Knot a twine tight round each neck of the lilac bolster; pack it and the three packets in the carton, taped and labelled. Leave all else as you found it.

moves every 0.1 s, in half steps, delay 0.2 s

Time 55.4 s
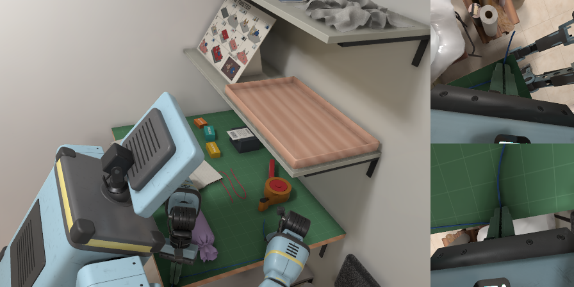C535 R572759461486594532591499541002e544720377 L489759424491590458403501522002e480731520

R493500511500498500500 L479500559498504501500
R492500514 L479500559498504501500
R492500514500498500500 L479500559498504501500
R493500511 L482500554
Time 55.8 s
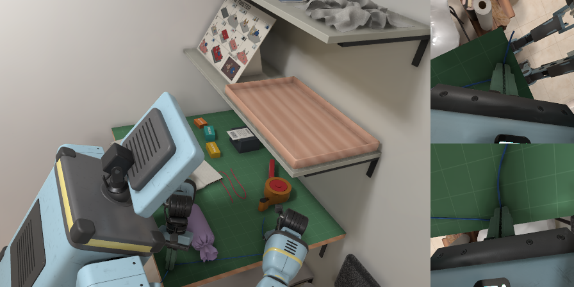C535 R571759463486594531591499542002e544720378 L484759437489590457403500525002e472732532

R496500508 L487500539500502500500
R498500505 L492502524501502502500
R499500503500498500500 L495500510
R500500500
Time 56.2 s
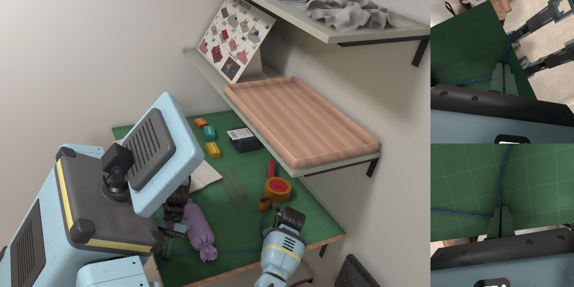C535 R570759466486594531590499543002e544720380 L480759448489589456404501527002e464733542

L500500500
hold
R500498500
R494494502500498500500 L499492498
R484486504503492503500 L499480496500496500500
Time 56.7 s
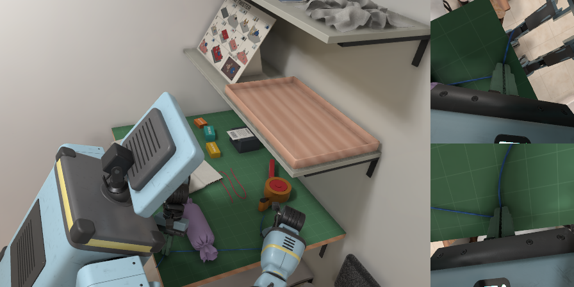C535 R569759466485594531590500544002e544720381 L480759450488589457404500528002e463733543

R467472508508484505500 L498462494502492499500
R452462509511480507500 L499446492502488499500
R447454511512476508500 L501432491502486499500e525448493
R443452513512474510500 L505424492502484499500e525440493
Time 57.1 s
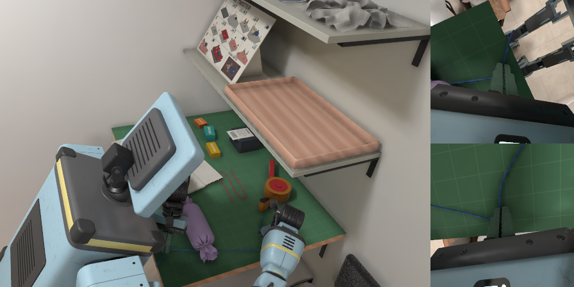C535 R566755467481593533587500549002e544720380 L480754449489589457403500525002e464730543

R439454514512472510500 L515420494502484499500
R437458513512470510500 L523420500503484501500
R440464511511470513500 L531422503503484501500
R447470511511472513500 L537424508502484499500
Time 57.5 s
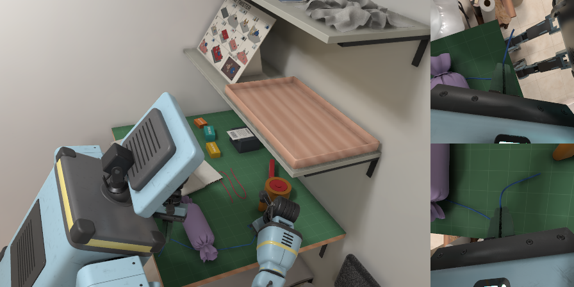C535 R553745470469588536576500565002e544719380 L481738447495590457401501513002e470718541

R455476510509474512500 L544428509502484499500
R460484508508478510500 L549432512502484499500
R475500503507484506500 L558444517502482499500
R494518496503488503500 L568456522502480499500
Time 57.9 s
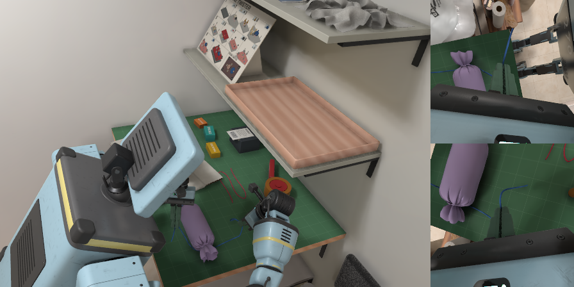C535 R541738472454582535560500580002e544719384 L489721449500591459400500501002e473706539

R507530491501494502500 L575466523502480499500
R515538490 L576476527503480501500
R519538489500500500500 L578492531504480500500
R519534489 L578506533504482499500
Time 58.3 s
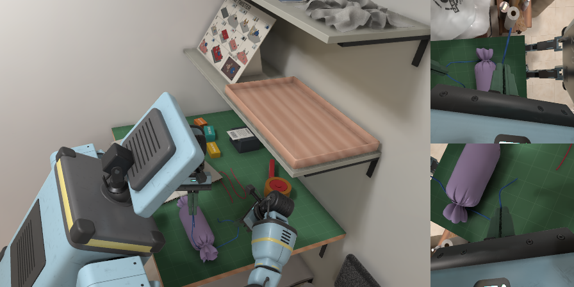C535 R539741471448579533553500585002e543722384 L503711453505592460401500487002e474699537

R519532489500502500500 L576520534502484499500
R517530489 L572530533502484499500
R517526489500502500500 L567534531502486499500
R515522490500504500500 L560532529502486499500
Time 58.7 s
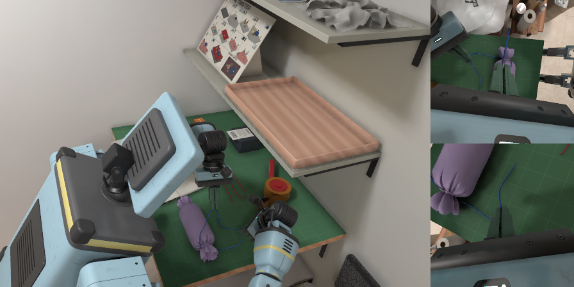C535 R543749469448579533553500585002e543726382 L520712461510592463404499473002e475698535

R512516493 L544526522502490499500
R508510497 L527516516502494499500
R502504499 L514506508
hold
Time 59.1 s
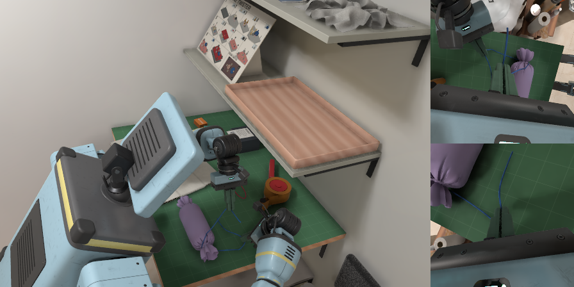C535 R546754467449579534555500584002e543728380 L533718467513593465407500464002e476701534

hold
hold
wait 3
R500502500 L502512510500492500500
R500506500 L504528522501482502500
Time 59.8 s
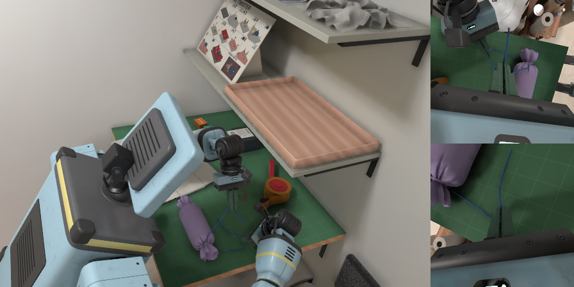C535 R546754467449579534555499584002e543728380 L535719468513593466407500463002e476701534

R500510500 L508552540503470501500
R500510500 L515572552503466501500
R500504500 L521588552503474501500
R500492500 L525594540502486499500e484542519
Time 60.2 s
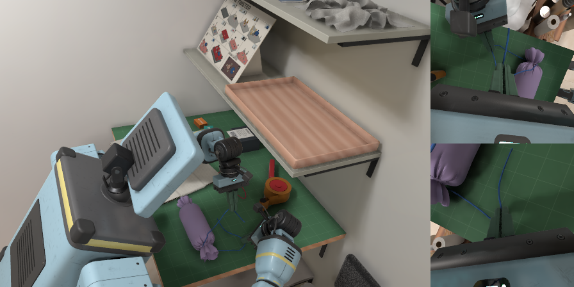C535 R546755467449579534555499584002e542728380 L536725472517594469413500451002e473704537

R500476500 L520600525
R500462500 L511594513500498500500
R500464500 L504572505
R500476500 L503546501
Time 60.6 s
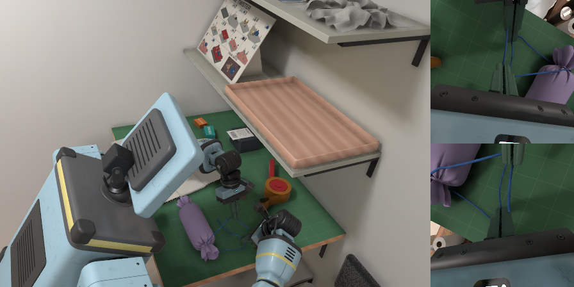C535 R546754467449579534555500584002e543728380 L540746481521594473420500441002e469714542

R500488500 L500522500
hold
hold
hold
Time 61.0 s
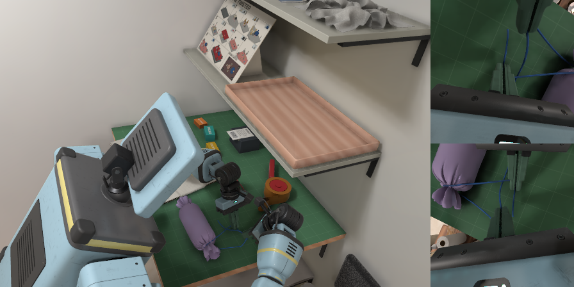C535 R546748467449579534555499584002e543725381 L541757482521594473420500440002e468720542

hold
R500500500 L500500500498510501500
R500498500500502500500 L499502498497520499500
R500498500501502502500 L497502499495534498500
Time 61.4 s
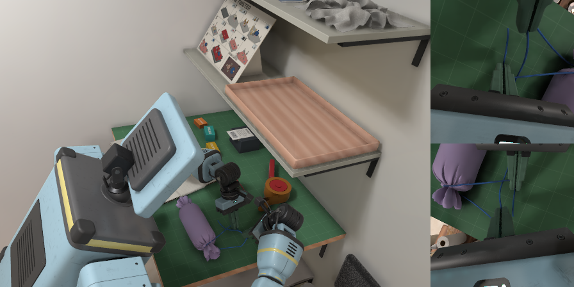C535 R546748467449579534555499584002e543725381 L541757482521594473420500440002e468720542

R500496500501502502500 L496502500490550497500
R501496497501502502500 L496504500490560497500
R501496497503502503500 L494506496490564497500
R502498499503504503500 L493504492491564499500
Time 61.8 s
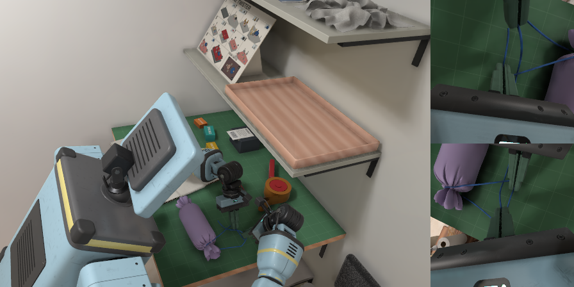C535 R546747467449578535556500583002e543725380 L540757482514592464407499463002e468721542

R500498500 L492502490493566498500
R499500498500502500500 L493502486497566499500
R501506497497506499500 L492502484498564501500
R502522495496516495500 L494500483492552503500
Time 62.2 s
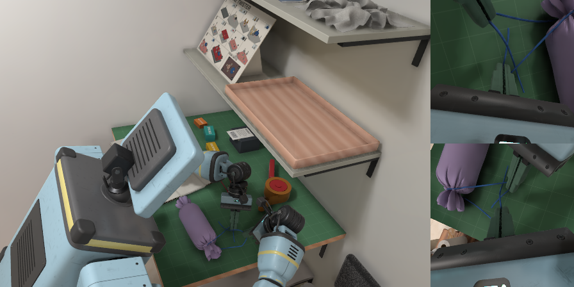C535 R547747466448577537558499582002e543726379 L539758480495589455401500511002e472722537

R502538493493526492500e498508460 L496500489489536504500
R501544491490532491500 L496500495487518505500
R502540493492530490500 L497500499489504506500
R500530496495522493500 L501500502493500505500
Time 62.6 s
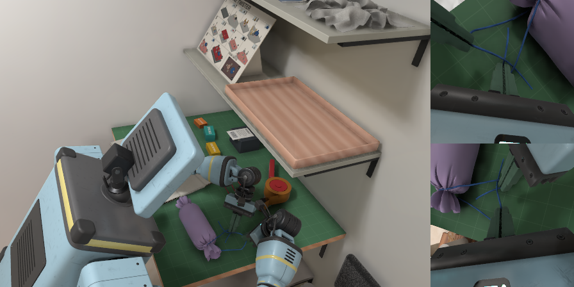C535 R547751465455580540567500575002e543727375 L537758477476587456412500548002e478721528

R500520496497514497520
hold
R500502500499502498500
hold
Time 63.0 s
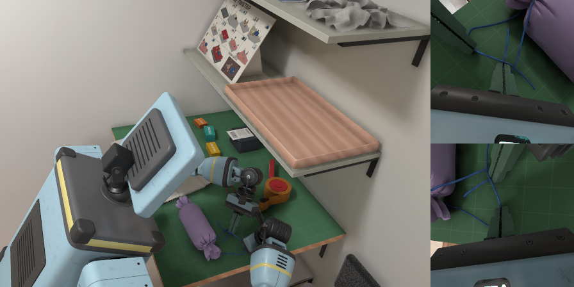C535 R547758464466584543579500562005e542729369 L537758477472583452413500550002e479722527

hold
hold
R500498500 L500500500498500501500
R501488497
R500476496497504499500 L500500500496500501500
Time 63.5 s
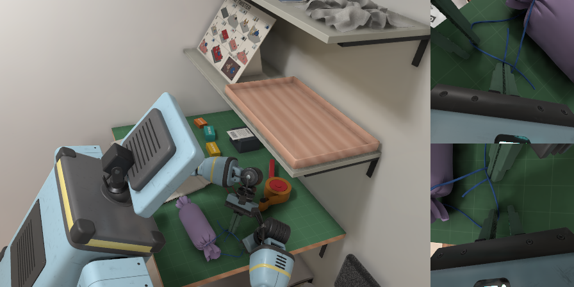C535 R547758464467584543579499561022e542729369 L537758477473583452413500550002e479722527

R494458489495516498500 L500500500491500505500
R487444481493530498500 L500500500485500510500
R478444474492546496500 L500498500479500512500
R468454471492556496500 L501498502475500513500
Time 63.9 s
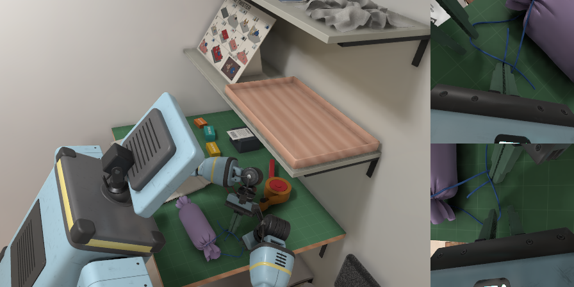C535 R546753463470585543582500557022e543726367 L537758477471581449413500550002e479722526

R466460472492558496500 L501498502475500513500
R469466475490554497500 L503498501477500513500
R478474480493538498500 L503498501483500511500
R487484488498524501500 L500500500489500506500
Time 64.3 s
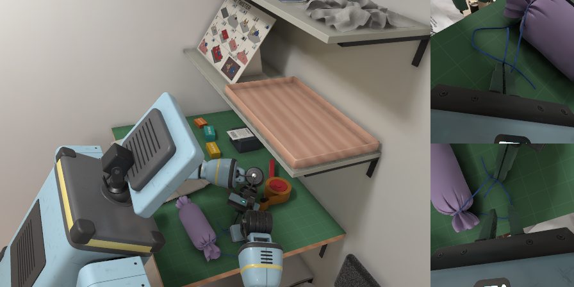C535 R540742457490588546598500522022e543720359 L537758477464567435413500549002e481725522

R493494494498512501500
hold
hold
hold
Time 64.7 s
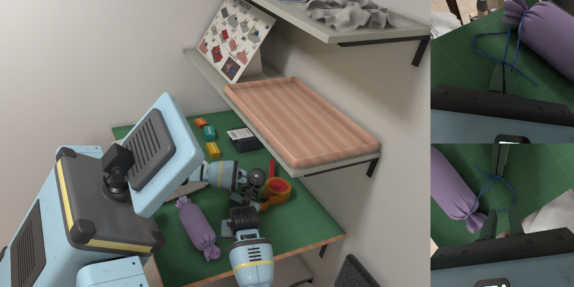C535 R537738454500590544600499501022e543716358 L537758477460559430413501549002e482725519

R497504510498506501496
R491510522494514502500
R483520540490526502500
R478528555485536501500
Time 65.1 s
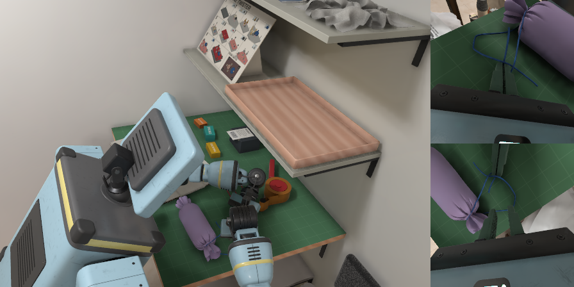C535 R536739455501590543600500499021e544716359 L537758477460559430413500549002e482725519

R480534554484536502500
R483538547487530500500
R492540531494516500500
R500538517
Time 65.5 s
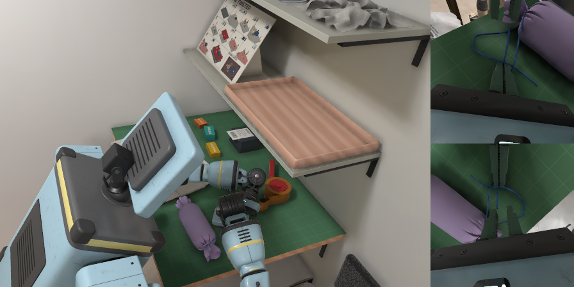C535 R532745465508594533597500476018e545716375 L537758477460559430413500549002e482725519

R503528509
R502516506500500500496
R501506502
R500502500
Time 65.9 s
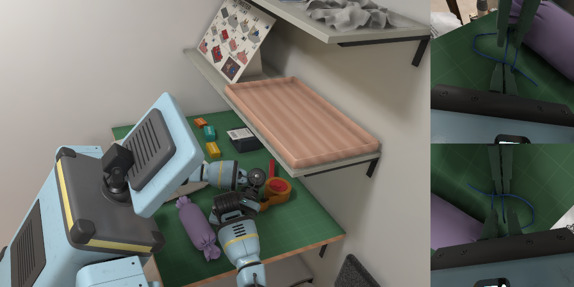C535 R532752470510595529595499469018e544719381 L537758477460559430413500549002e482725519

hold
hold
hold
R500500500500500500496
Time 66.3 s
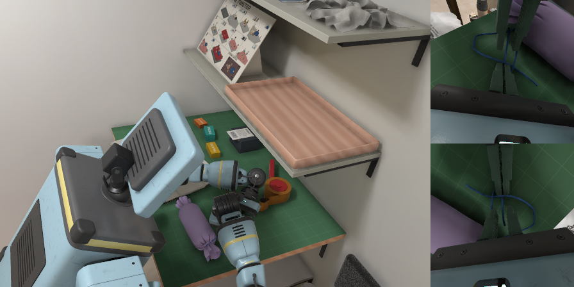C535 R532753470510595529595499469018e544719381 L537758477460559430413500549002e482725519

hold
R500500500500500500497
hold
R500500500500500500497
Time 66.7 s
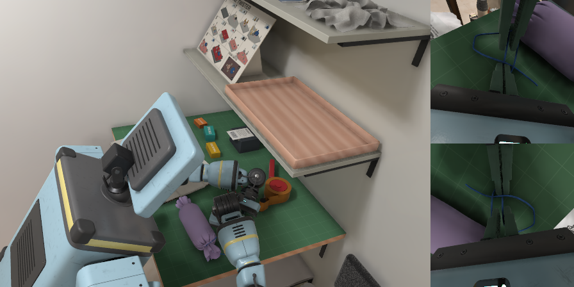C535 R532753470510595529595499469009e544719381 L537758477460559430413500549002e482725519

hold
hold
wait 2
R500500500500500500506
hold
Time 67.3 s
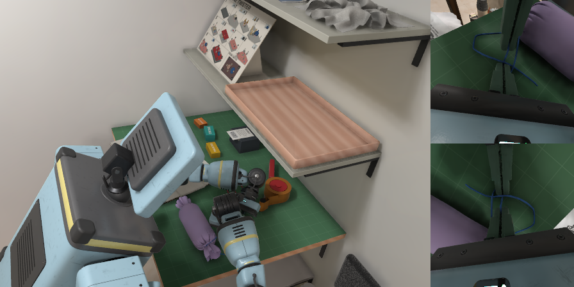C535 R532753470510595529595499469001e544719381 L537758477460559430413500549002e482725519

hold
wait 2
L500500500499500503513
hold
L500500500500500500500
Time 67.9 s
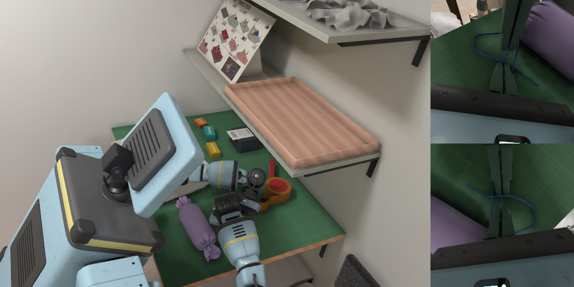C535 R532753470510595529595499469002e544719381 L537758477460559430413500549002e482725519

hold
hold
hold
L501494504506498498500
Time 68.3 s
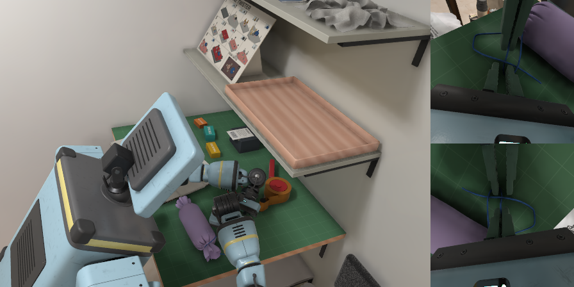C535 R532753470510595529595499469002e544719381 L537758477460559430413500549015e482725519

L503482509512496493500
R500498500503498503500 L502474518522486490507
R502498499507494506500 L496472529530472489500
R504500499510492509500 L488472536534464489500
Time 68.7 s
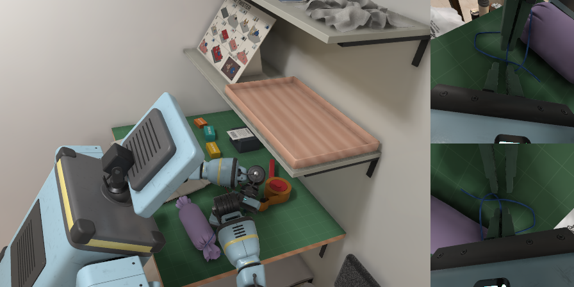C535 R532753470510595530595500470002e544719381 L538755479464565433412500547015e481724521

R508500497512490515500 L478480544536454493500
R508500497513488519500 L468492552535442498500
R508498497515486518500 L463498556532434499500
R506498498518484519500 L461498557531434497500
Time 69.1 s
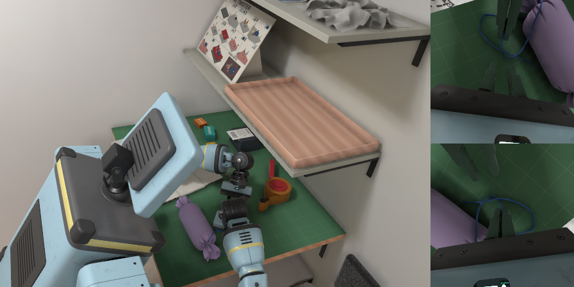C535 R533753470499593537597511476002e544722377 L534751488488583446402497517022e471721539

R506498498515486518500e496514472 L466498547527446498500
R506500498511490513500 L478498532519462499500
L489500517509478501500
hold
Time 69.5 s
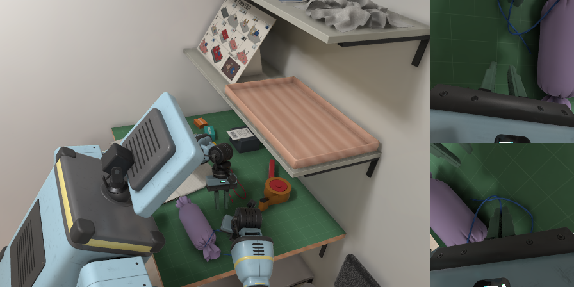C535 R534752469483587547596525488002e543726370 L527750499510593465404500472022e456718553

R500498500500500500500
hold
L500500500500500500496
L499500496503498501500
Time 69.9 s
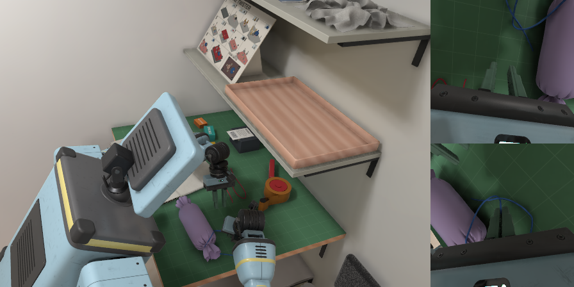C535 R534752469481586548596527490002e543727369 L526750500512594468406500466022e454717555

L494504489506492504500
L488508474510484511500
L483512459518474519500
L479516450521466522500
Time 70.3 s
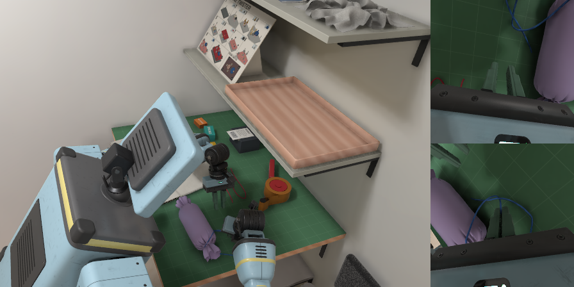C535 R534752469481586548596527490002e543727369 L525751499511595471407499462018e455716555

L478518446524462523500
L479520450524464523500
L481520454520468520500e543486456
L486524469514476514500
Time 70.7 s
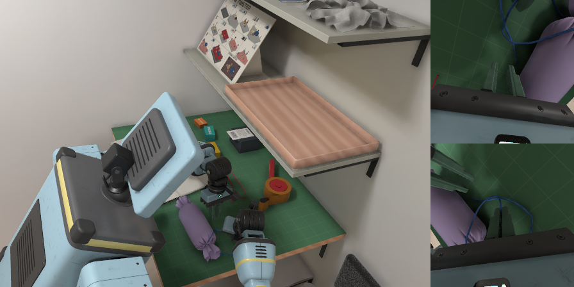C535 R534752469481586547596527490002e543727369 L521754488499599488421492439018e464714548

L493526486
L496526495501498504500
L499518498501500502482
L502510499
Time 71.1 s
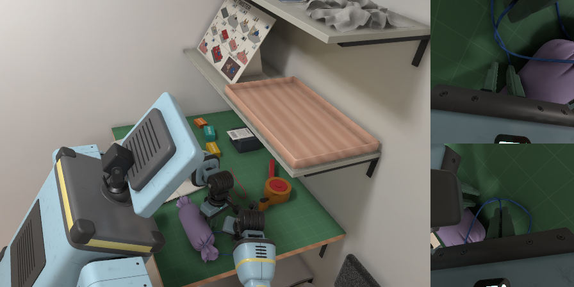C535 R534752469481586548596527490002e543727369 L518760482492600496431492428018e471713541

hold
hold
hold
L501508504
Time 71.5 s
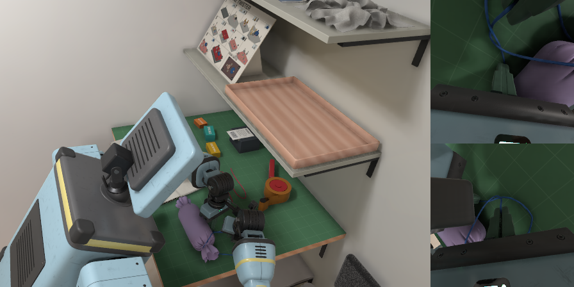C535 R534752469481586548596527490002e543727369 L518761481491600496431491428000e471714540

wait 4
L501504504
L501496504500500500518
L500486506
L498476507
L498476505
L500484504
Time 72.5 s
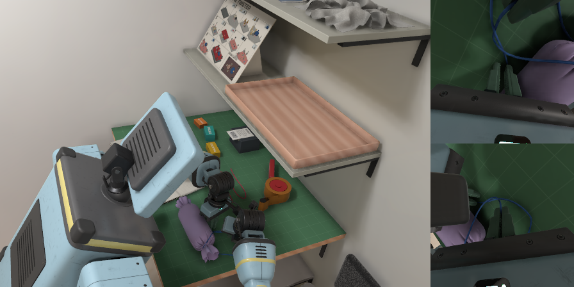C535 R535752469481586548596527490002e543727369 L518759482491599496431491428017e471713541

hold
hold
hold
L500502496500494500503
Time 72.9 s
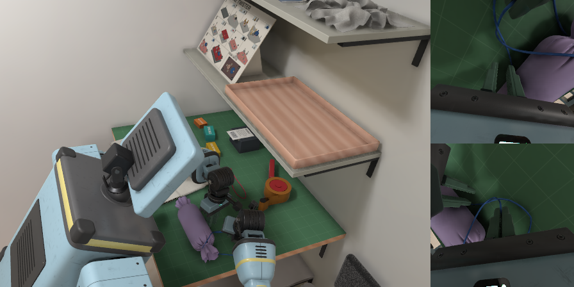C535 R535752469481586548596527490002e543727369 L518756483491600496431491428018e470711541

L502502489501486502500
L506504481501476504500
L506508476502470506500
L504516482501478504500
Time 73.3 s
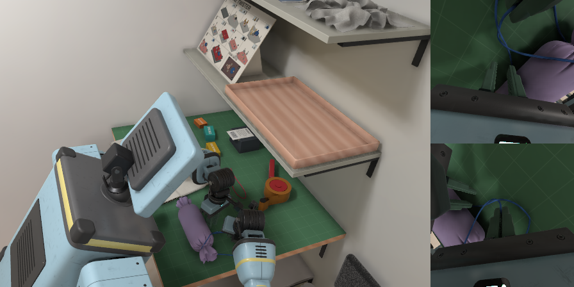C535 R534752469481586548596527490002e543727369 L518756481490599496436491424021e471712540

L502520493
L500518500
L500512500
hold
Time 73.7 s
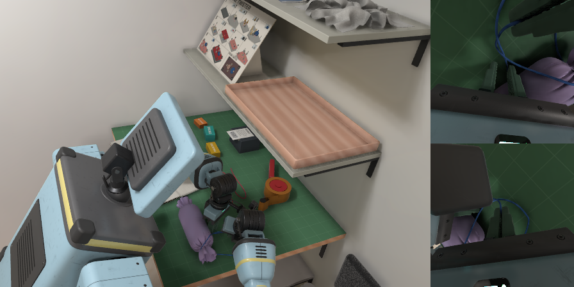C535 R534752469481586548596527490002e543727369 L519759478489599496447490416021e473713538

hold
hold
L500496500
L500492500499498498500
L494488496500494489500
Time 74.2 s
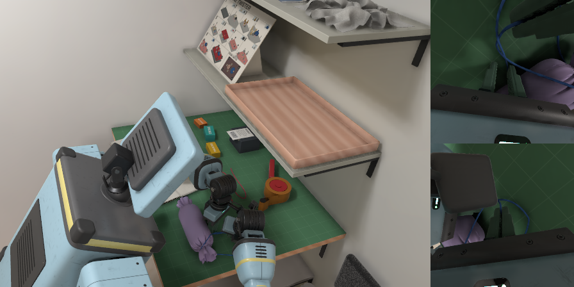C535 R534752469481586548596527490002e543727369 L519760478489599496447490416021e473714538

L489490493502490482500
L492500495501490485500
L494512496500494489500
L497514497
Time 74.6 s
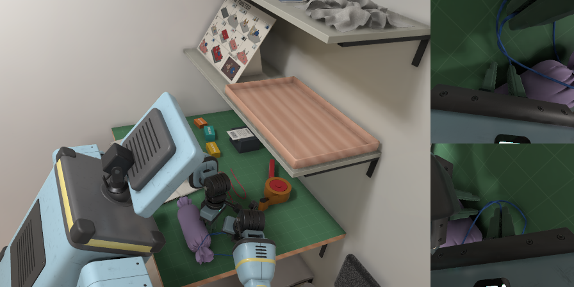C535 R534752469481586548596527490002e543727369 L518758478498600496450495413021e471713540

L500510500501498497500
L500506500
hold
hold
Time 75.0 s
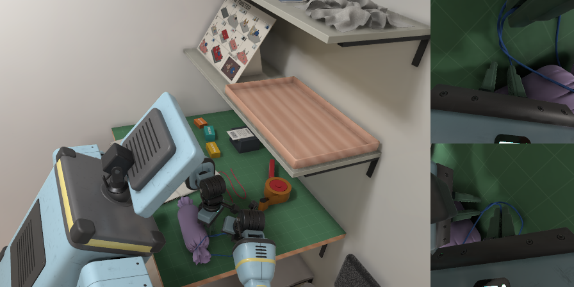C535 R534752469481586548596527490002e543727369 L517761477502600496453498412021e470714541

L500498500
L499492503
L498482505
L495474510
L492476518
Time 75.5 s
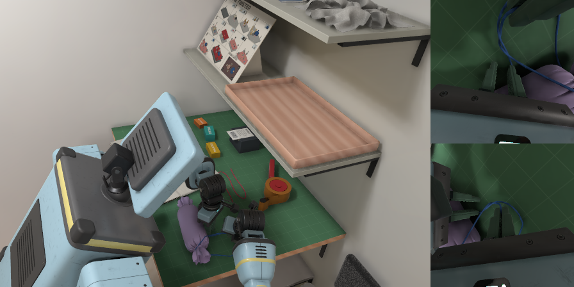C535 R535752469481586548596527490002e543727369 L517759478502600496453498412021e470714541

L490482525
L493488522
L496492512
L498496505
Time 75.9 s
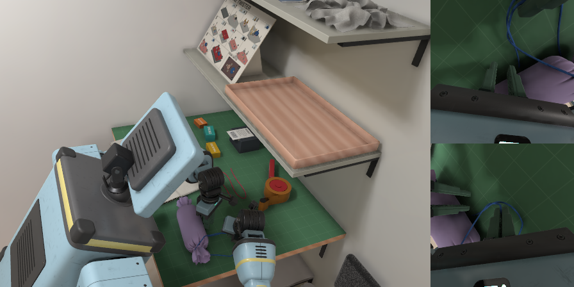C535 R534752469481586548596527490002e543727369 L515755482502600496453498412021e468711544

hold
hold
hold
L501502497501494502497
L502504493501484502500
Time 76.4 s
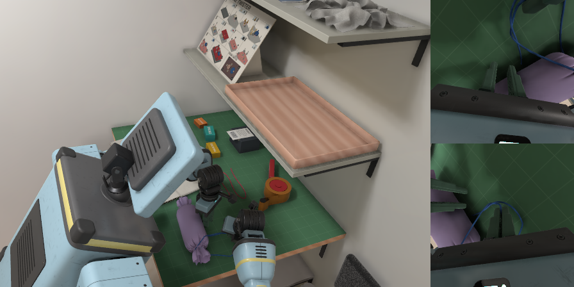C535 R534752469481586548596527490002e543727369 L515754483502600496453498412021e467711545

L501506487503470501500
L501508480503460501500
L504510475503454503500
L503510473503456503500e520496478
